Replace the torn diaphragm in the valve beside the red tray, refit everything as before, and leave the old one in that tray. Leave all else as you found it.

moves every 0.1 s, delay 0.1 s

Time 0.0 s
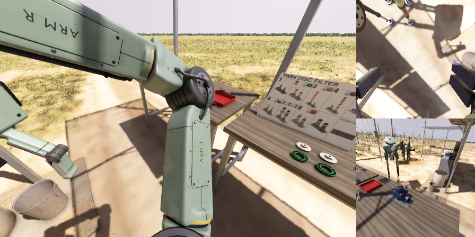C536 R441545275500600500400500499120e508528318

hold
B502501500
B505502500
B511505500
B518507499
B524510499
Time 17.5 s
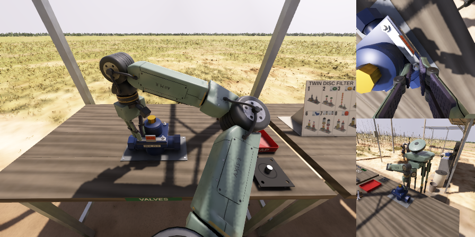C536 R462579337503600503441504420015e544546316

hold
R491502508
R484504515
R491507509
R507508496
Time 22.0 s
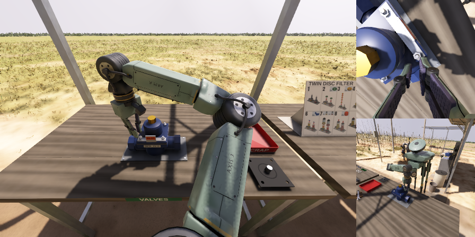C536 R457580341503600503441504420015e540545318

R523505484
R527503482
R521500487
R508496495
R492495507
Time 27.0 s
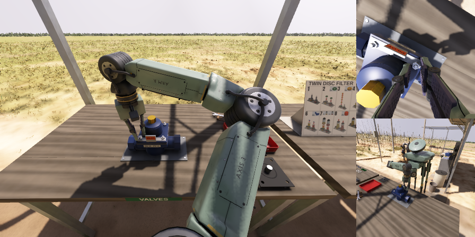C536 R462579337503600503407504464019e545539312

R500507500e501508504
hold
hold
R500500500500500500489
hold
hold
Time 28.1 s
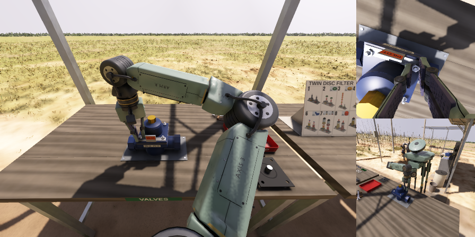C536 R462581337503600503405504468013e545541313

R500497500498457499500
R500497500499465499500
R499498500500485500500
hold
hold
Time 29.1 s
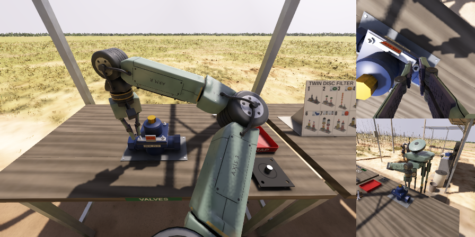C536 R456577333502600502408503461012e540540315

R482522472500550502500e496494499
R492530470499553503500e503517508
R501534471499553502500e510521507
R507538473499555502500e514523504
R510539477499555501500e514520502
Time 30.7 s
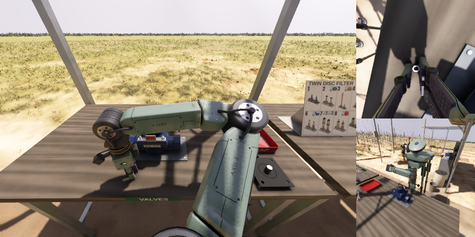C536 R455611314500600500464500593017e545549316

hold
R500498500
R501490501500503500500e503504501
R503479501499507501500e503508501
R510466504498517501500e510499493
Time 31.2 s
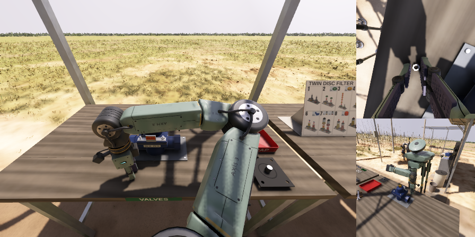C536 R455607314499600500468500595018e546550317

R519456506498527501500e519485480
R529451510499534500500
R536450513498538500500
R540452518498539500500
R542454522498539500500
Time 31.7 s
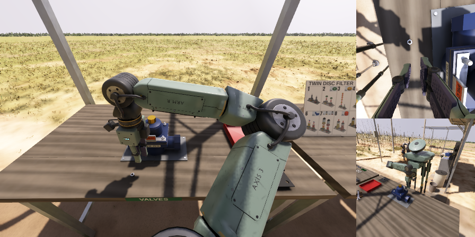C536 R470583320497600498525503597018e558541302

R539457529498539499500e513488476
R535459537498540498500e504490487
R526466546498539498500e492485496
R518472554499539498500e484488508
R508485557499537498500e478493518
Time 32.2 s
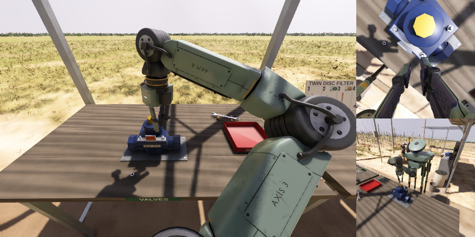C536 R485565337496600496577505564018e561535294

R500500555499534498500e476495521
R497516547500532498500e482505522
R496528536501529498500e491514520
R497534521501524499500e499515512
R498530510501519499500
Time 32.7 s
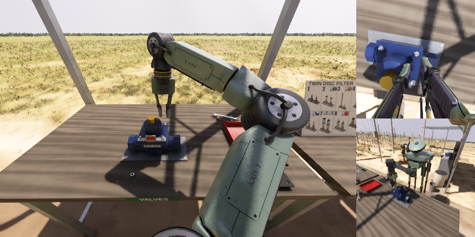C536 R485571360497600496600503509018e552538305

R498519503501511500500
R499508501500504500500
hold
hold
R500507499500499500500
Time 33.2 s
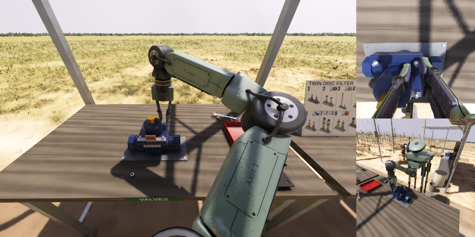C536 R485576361497600497600503499018e552539305

R500514499500498500500
R501518500
R501515500
R500510500
hold
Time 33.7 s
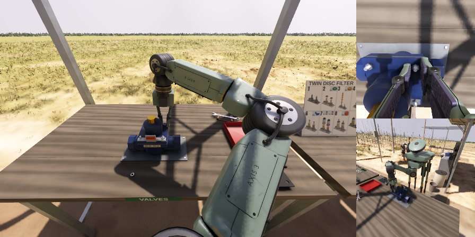C536 R485583360497600496600503500018e554542306

hold
hold
R500499500501500500482
hold
R500500500500500500500
hold
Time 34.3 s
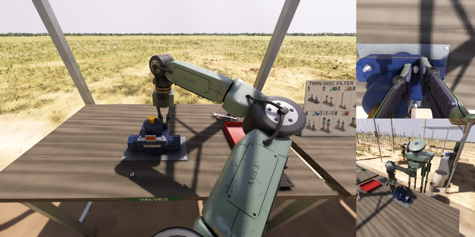C536 R485583361497600497600503501013e554542306

hold
hold
R500500500500496500500
R500500500501478501500
R500500500501458501500
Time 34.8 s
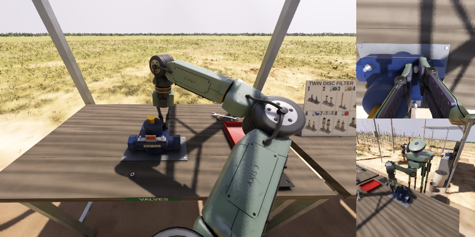C536 R485583361497600497600503505011e555543306

R500500500502448502500
R500500500502449502500
R500500500501466501500
R500500500500485500500
hold
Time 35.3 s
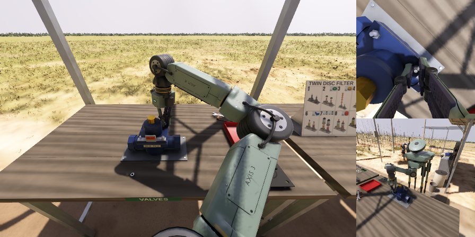C536 R485583360497600497571504571011e555550310

hold
R500500500500501500510
R500500500500501500503
R500497500
R502494499
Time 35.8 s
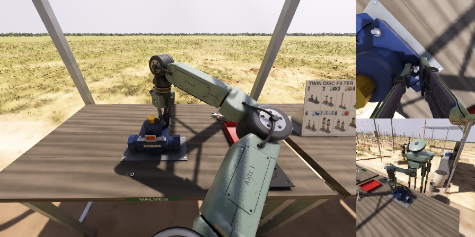C536 R485583360497600497570504571015e555549310

R508494491
R514499484
R506505491
R492508506
R479505520
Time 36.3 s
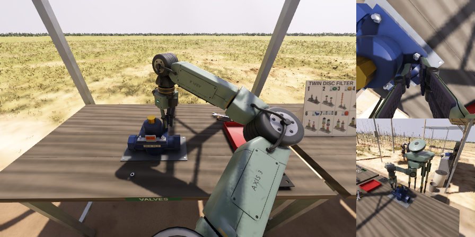C536 R488582357497600497571504571015e557550308

R473500524
R480495518
R491492505
R509492489
R522495479
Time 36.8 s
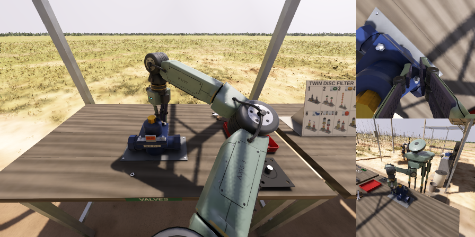C536 R480581364497600497571504571015e551548312

R525501476
R518505482
R504508496
R490508510
R478505521
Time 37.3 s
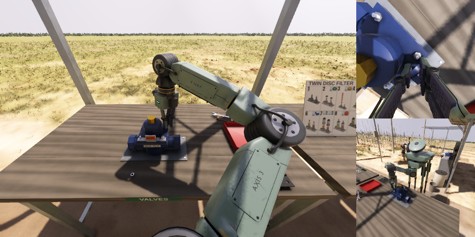C536 R488582357497600497571504571014e557549308

R473503526
R479500519
R492496507
R510494491
R522495479
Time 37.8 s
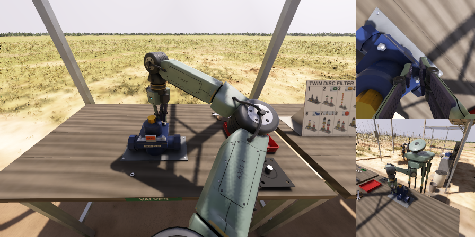C536 R481581364498600496571504571015e551547312

R524501477
R519505482
R504508496
R490507510
R477504521
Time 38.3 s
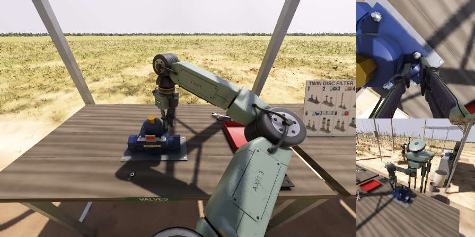C536 R489582356497600497571504571015e559549306

R472500525
R480495517
R492492505
R509491489
R521495479
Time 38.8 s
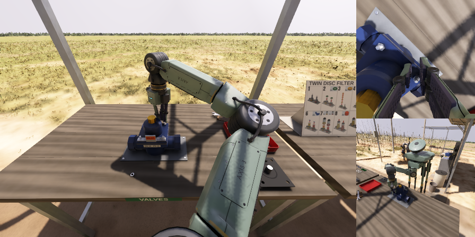C536 R481581364498600497571504571015e551547312

R524501477
R519505482
R504508496
R489508511
R478504522
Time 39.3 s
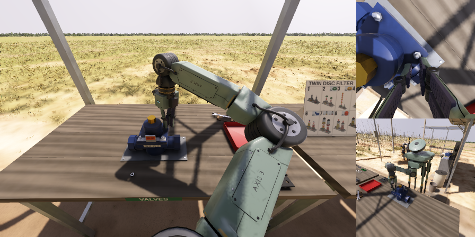C536 R488582357497600497571504571014e557549307

R473503526
R479499519
R492496506
R510494490
R522495479
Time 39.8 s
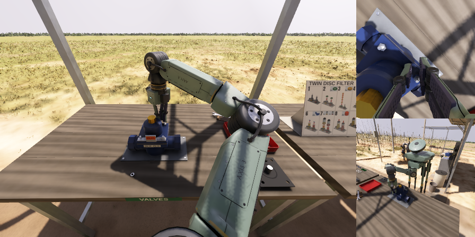C536 R481581364497600497571504571015e551547312

R525500476e527507481
R518505482e521509486
R504508496
R489507510
R478504521
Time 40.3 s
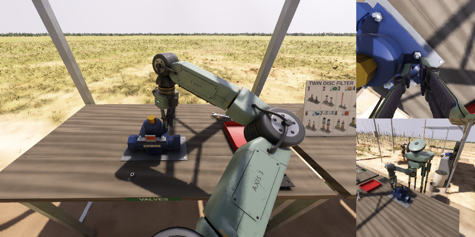C536 R489582356497600497571504571014e558549306

R473503526
R479499520500499501500
R492496508
R509495494
R518497486
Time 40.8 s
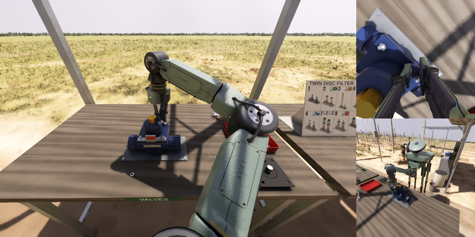C536 R481581364497600497570504571015e550548312

R515499488
hold
hold
hold
R508501491
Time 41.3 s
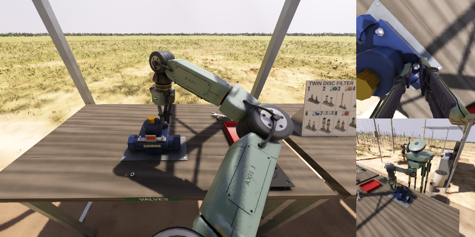C536 R485580360497600497570504571015e554548310

R514503483
R507506491
R492508507
R478506521
R473503525
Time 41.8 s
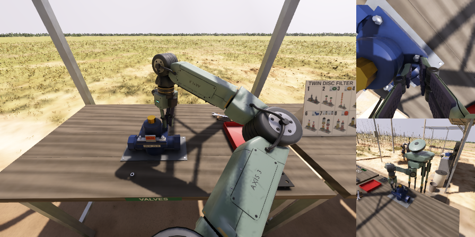C536 R486582359497600497570504571014e555549310

R479499518
R492496507
R510495491
R522495479
R525500476
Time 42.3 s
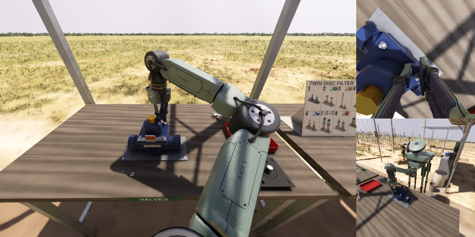C536 R483580362497600497570504571015e554548310

R518505482
R504509496
R490508510
R478505521
R473503526
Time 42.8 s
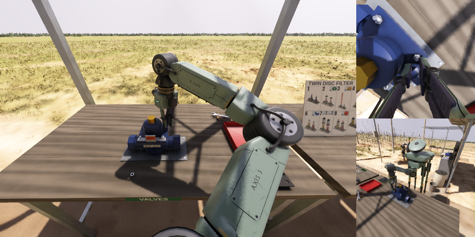C536 R487581358497600498570504571014e557549308

R478500520
R492496507
R509494491
R522495479
R525501476
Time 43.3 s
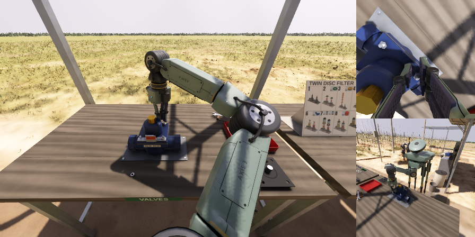C536 R482580363497600497570504571015e551547312

R519506482
R503508496
R489507510
R477505522
R473503526
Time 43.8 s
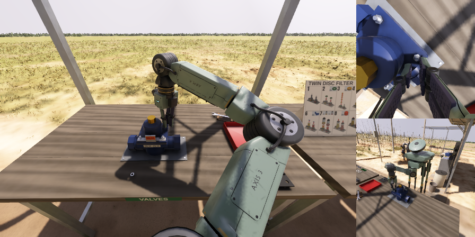C536 R487581358496600498570504571015e557549308

R479495518
R491492505
R509492489
R522495479
R525500477
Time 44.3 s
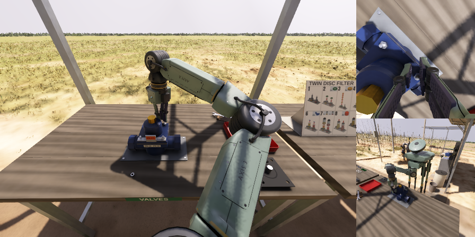C536 R482580363497600497570504571015e551547312

R518505482
R503508496
R490508510
R478505522
R473503526
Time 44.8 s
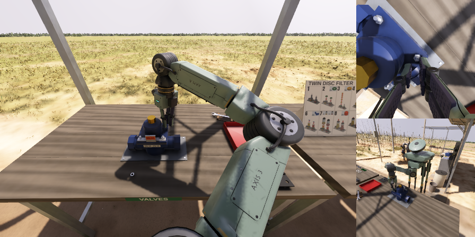C536 R487581358497600497570504571014e557549307

R479500518
R492496507
R509495491
R522495479
R524500477
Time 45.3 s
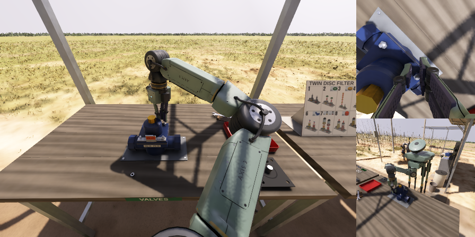C536 R483580362497600497570504571015e554547309

R518505483
R504508496
R490508510
R477505522
R473503526
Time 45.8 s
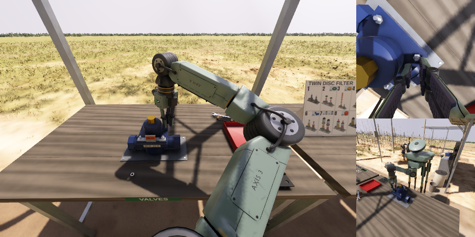C536 R486581359497600497570504571014e555548309

R479500519
R492496506
R509495491
R521495479
R525500476e526505481
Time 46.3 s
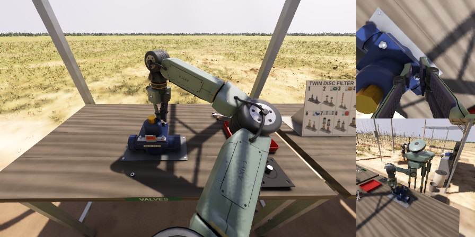C536 R483580362497600497570504571015e554547309

R519505482e521508486
R504508496
R489507510
R477505522
R473503526
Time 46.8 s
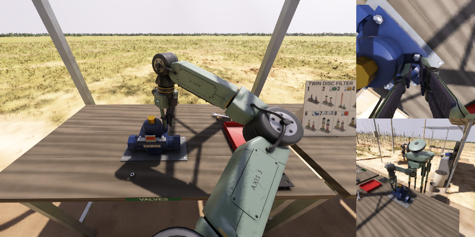C536 R486581359497600498570504571015e555549310

R480497518
R491492506
R507493493
R517497486
R515500489
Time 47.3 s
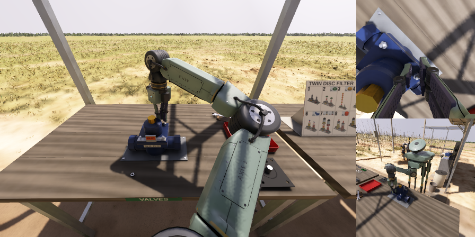C536 R483580363497600497570504571015e553548311

hold
hold
hold
R500505500500505499504
R500509500500510499500
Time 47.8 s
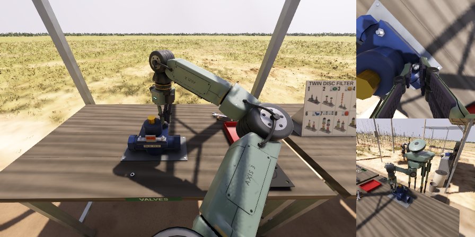C536 R485580361497600497570504571015e554548309

R500508500499508500500
hold
hold
hold
hold
hold
